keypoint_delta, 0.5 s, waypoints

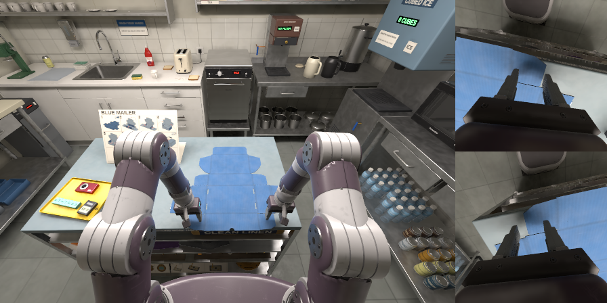R 198 733 368, -8 100 0, -100 -8 -1, 50. L -148 738 362, 8 100 0, -100 8 -2, 50. Base. Head 0 43. Camera 1648, 0 69 72, 100 0 0

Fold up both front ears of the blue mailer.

R500520497500500502500500502 L500519497500501502500501502 B500500500
